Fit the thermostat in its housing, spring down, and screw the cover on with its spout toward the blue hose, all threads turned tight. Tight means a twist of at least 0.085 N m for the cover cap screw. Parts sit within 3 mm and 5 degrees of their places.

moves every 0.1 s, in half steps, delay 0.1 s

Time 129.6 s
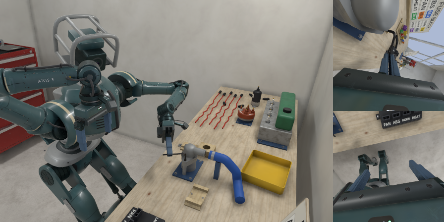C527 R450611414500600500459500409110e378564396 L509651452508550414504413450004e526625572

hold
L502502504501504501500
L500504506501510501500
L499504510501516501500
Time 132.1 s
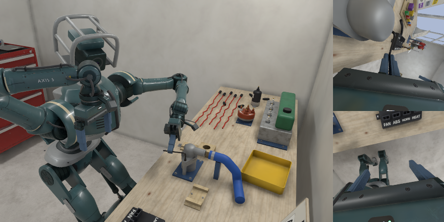C527 R450611414500600500459500409110e378564396 L509651457479550416488413452004e524618579

L503476500
L503458500
L500446500e499468499
L502442507500496500500e494462510
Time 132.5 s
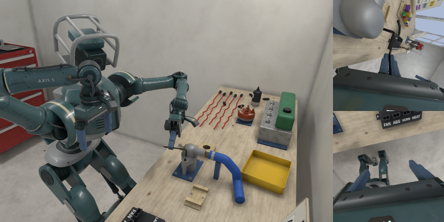C527 R450611414500600500459500409110e378564396 L510643457480550416489413452004e524614579

L510448519503492500500e490472518
L524464540501484501500e478484542
L535480557501476501500
L537500567501472501500
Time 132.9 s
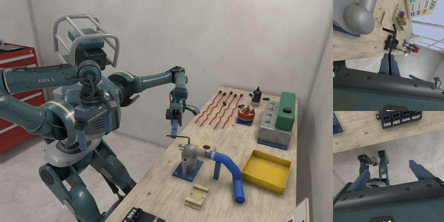C527 R450611414500600500459500409110e378564396 L513635463487551415493414450004e521610584

L538510566501474501500
L528528546499482501500
L514542526499490501500
L505546510500494500500
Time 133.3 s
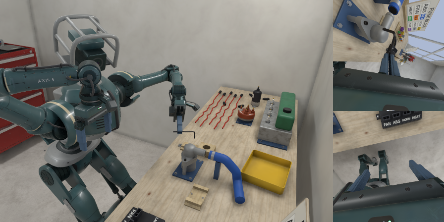C527 R450611414500600500459500409110e378564396 L520640475501550414503414450004e513612598

L503540503
L500528500
L500512500
L500506500
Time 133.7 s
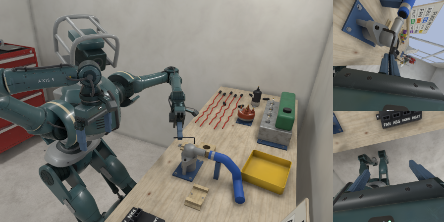C527 R450611414500600500459500409110e378564396 L520646475503550414503414450004e513614598

L500502500
hold
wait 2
L500504500
L499508499
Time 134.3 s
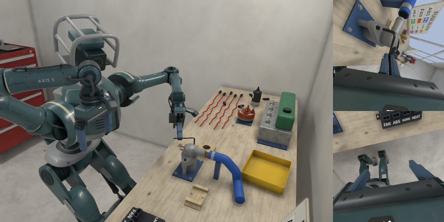C527 R450611414500600500459500409110e378564396 L520646475503551414503414449004e513614598

L499512499
L499514499500502500500
L499512499
L500510500
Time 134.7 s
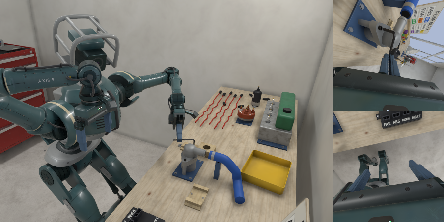C527 R450611414500600500459500409110e378564396 L520649475502551414503414449004e513615597

L500508503500504500500
L500506506500508500500
L500506506501512501500
L501504508501512501500e497500503
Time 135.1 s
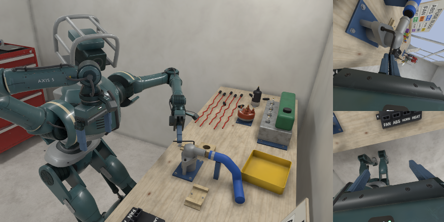C527 R450611414500600500459500409110e378564396 L520650476498551414501414449004e513616598

L499502507500512500500
L500502506500508500500
L500502503500504500500
hold
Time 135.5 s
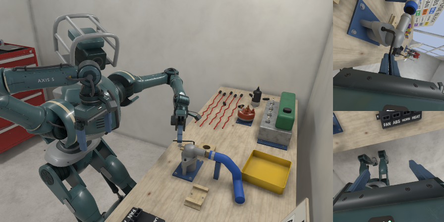C527 R450611414500600500459500409110e378564396 L520651477492550414497414450004e512617598

hold
L500502503501504501500
L500502506501510501500
L502502510501516501500
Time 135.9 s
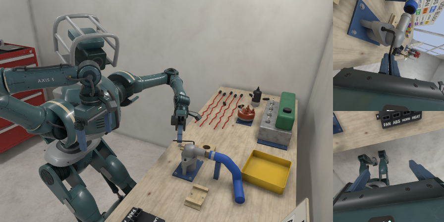C527 R450611414500600500459500409110e378564396 L520651477491550414496414450004e512617598

L502504513503520500500
L502504513503522500500
L502504513503522500500
L504504514501524501500
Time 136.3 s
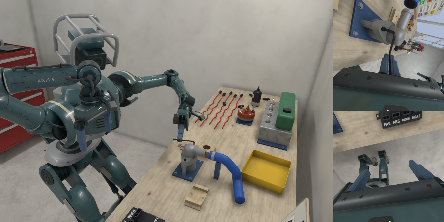C527 R450611414500600500459500409110e378564396 L520650479479551416489414451004e513619598

L504504514500524500500
L504504514500524500500
L504504514503522500500
L504504511503518500500
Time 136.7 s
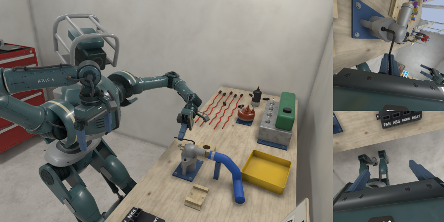C527 R450611414500600500459500409110e378564396 L521650482463550421480413454004e514622595

L502504507503514500500
L502504504
hold
hold
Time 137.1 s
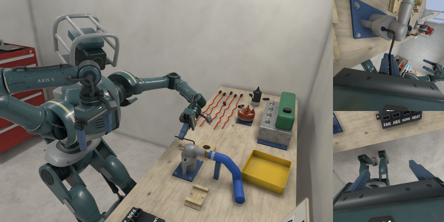C527 R450611414500600500459500409110e378564396 L521650483458550424477413455004e515622594

L499504501501498499500
L499504499501494499500
L498504496503490500500
L497504495501486501500
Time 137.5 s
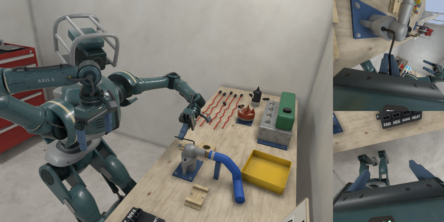C527 R450611414500600500459500409110e378564396 L521650483460550423478414455004e515622595

L498502496501488501500
L500498497501492501500
L500490500
L500478500
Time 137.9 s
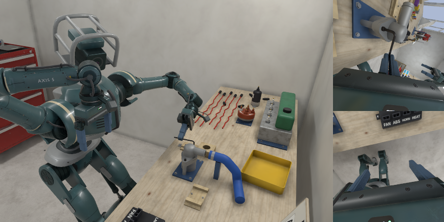C527 R450611414500600500459500409110e378564396 L521650482465551421482414453004e514621596

L500460500
L501448499500500497500
L504446490499502492500
L504456477502506483500
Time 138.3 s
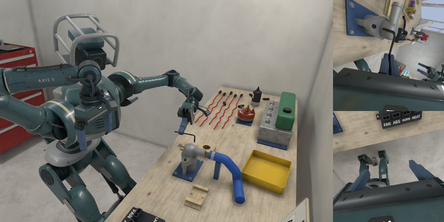C527 R450611414500600500459500409110e378564396 L521642482466551421480414453004e514619596

L510472455505512464500e528466456
L514488435508518448500
L518500425511522440500
L519506424512524441500
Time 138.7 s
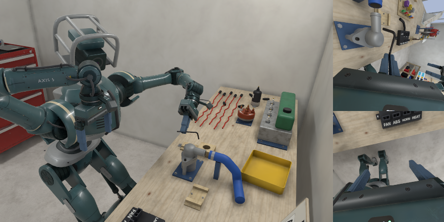C527 R450611414500600500459500409110e378564396 L523637469477566428447430453004e522611582

L519504424513526440500
L518504422516526440500
L518506422520530441500
L518510428522532445500
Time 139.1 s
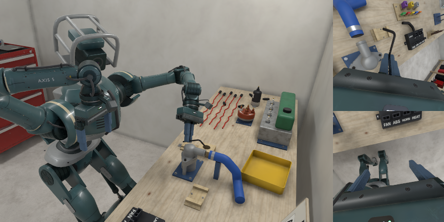C527 R450611414500600500459500409110e378564396 L527638453495580440414466462004e527602561

L517522432522532445500e497460401
L516536440525534445500
L517550448528534447500
L516560452531534450500
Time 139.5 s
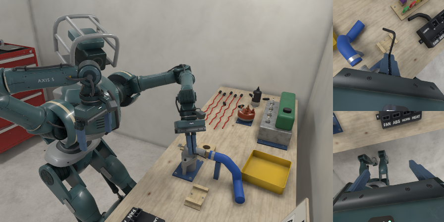C527 R450611414500600500459500409110e378564396 L531644441513587452402504480004e526596545

L513566455534536453500
L513566458535536454500
L512568468538536457500
L509566481537534461500
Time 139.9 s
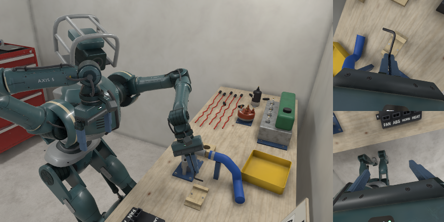C527 R450611414500600500459500409110e378564396 L534658432534589468409539511004e522596525

L505564491532528470500
L504554498524520479500
L501534501513510488500
L499518501
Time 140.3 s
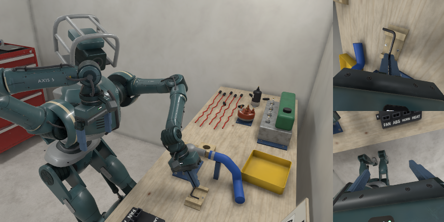C527 R450611414500600500459500409110e378564396 L535671430548586480423551538004e517600512

L499508501
hold
L500500500
L500500500500500500500
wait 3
L500502500
L501506501499498499500
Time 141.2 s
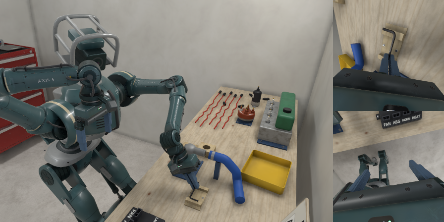C527 R450611414500600500459500409110e378564396 L535672430548586480423552538004e517600512

L500510503
L499510501
L500506500499500499500
L500504500
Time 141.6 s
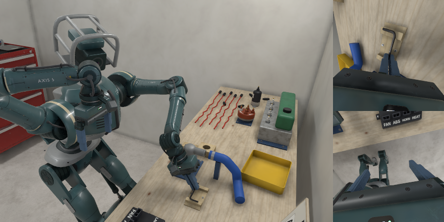C527 R450611414500600500459500409110e378564396 L535674431548585480423552537004e517601511

hold
L500502500
hold
hold
L500500500500500500512
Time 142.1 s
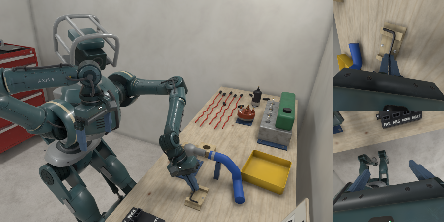C527 R450611414500600500459500409110e378564396 L535674431549585480423553536004e517601511

hold
hold
hold
hold
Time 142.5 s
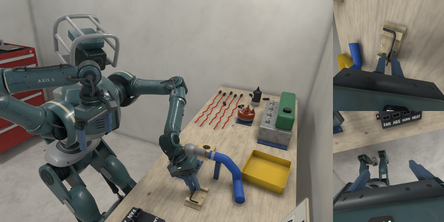C527 R450611414500600500459500409110e378564396 L535674431549585480423553536016e517601511

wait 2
L499496501
L495490503
L489480504
L482468505
L472452510
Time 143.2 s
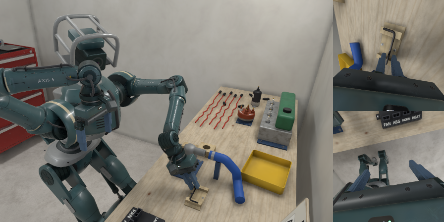C527 R450611414500600500459500409110e378564396 L534671431549585480423553536016e517599512

L467440513
L460430515e490450515
L459426517e485446516
L459426517
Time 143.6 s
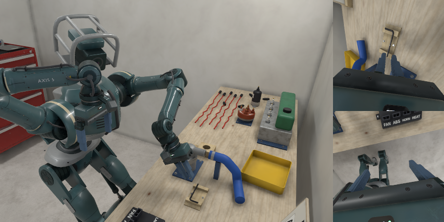C527 R450611414500600500459500409110e378564396 L527660434549585480424553537016e516591515

L461434517
L469450510
L481468507
L493486502
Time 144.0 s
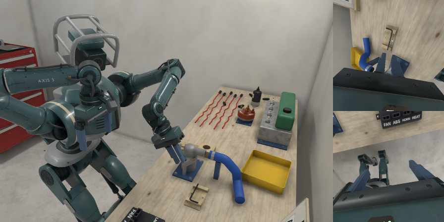C527 R450611414500600500459500409110e378564396 L519646437549585480424553537016e513583518

hold
L500500500
hold
hold
